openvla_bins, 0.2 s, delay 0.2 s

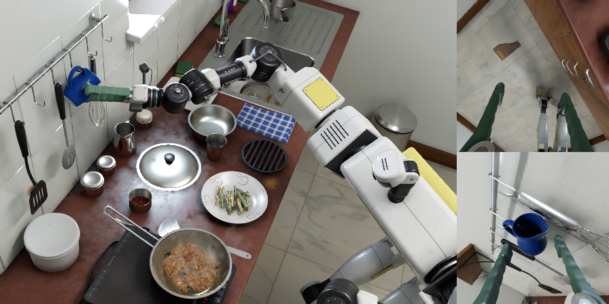R -399 -169 1523, -96 -4 -26, -26 9 96, 96. L 177 547 1276, -7 68 73, -40 -69 60, 124. Camera 2298, 12 -69 -71

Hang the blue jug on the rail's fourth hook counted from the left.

153 132 130 128 128 128 197 128 128 128 128 128 128 255
